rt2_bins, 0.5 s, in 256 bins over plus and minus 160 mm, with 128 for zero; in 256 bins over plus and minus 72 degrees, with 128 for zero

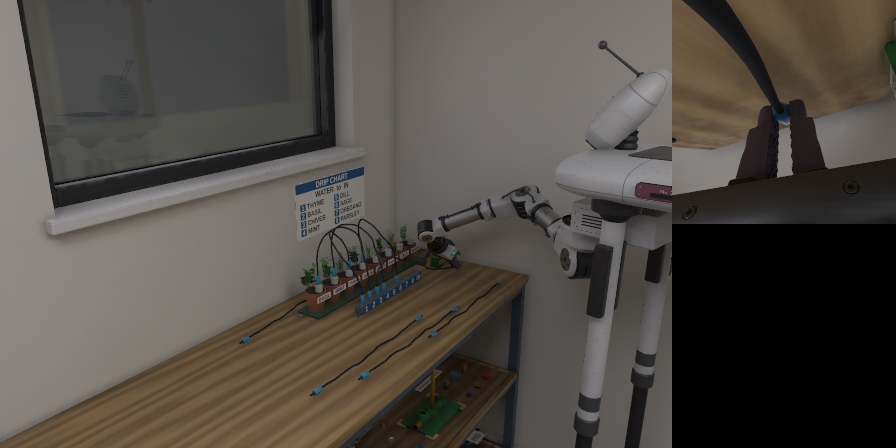R 830 -201 898, -6 -67 -74, 99 -10 1, 11. Base. Camera -434 1386 1660, 75 -60 -28, -63 -77 -3

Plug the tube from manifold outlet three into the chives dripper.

0 128 128 136 128 128 128 255 128 128 128
